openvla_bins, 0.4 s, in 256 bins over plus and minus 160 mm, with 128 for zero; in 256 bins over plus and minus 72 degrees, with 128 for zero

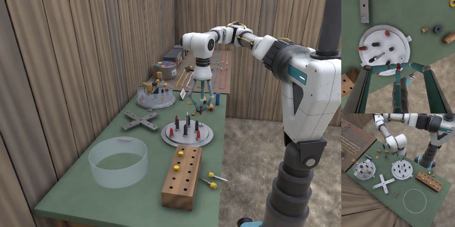R 139 -24 1150, 2 89 45, 95 -15 27, 9, tips 0 -10 198, 11 6 199, -9 5 199. Base. Camera 625, -2 -89 -45

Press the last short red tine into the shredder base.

130 141 141 128 128 128 0 128 128 128 128 128 128 128 129 129 128 128 128
